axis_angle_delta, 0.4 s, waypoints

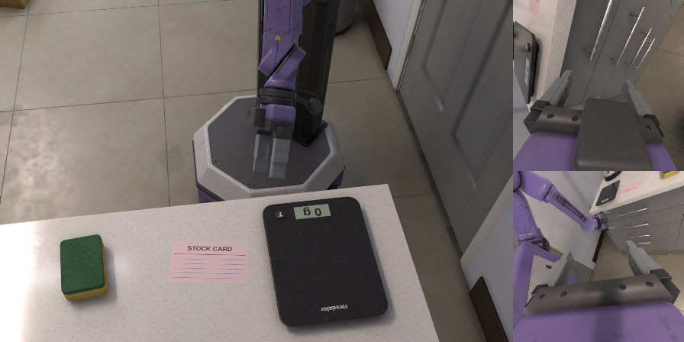R 336 -105 1150, 19 90 -40, 86 -35 -37, 94. L 476 334 861, 66 36 -66, -35 -63 -70, 94. Camera 1041 720 1775, -48 -35 -80, -61 80 1

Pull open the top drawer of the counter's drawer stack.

right position: 0.0 0.0 0.0
left position: 2.4 -6.2 1.9; rotation: 0.40 -0.33 -0.85 19.5
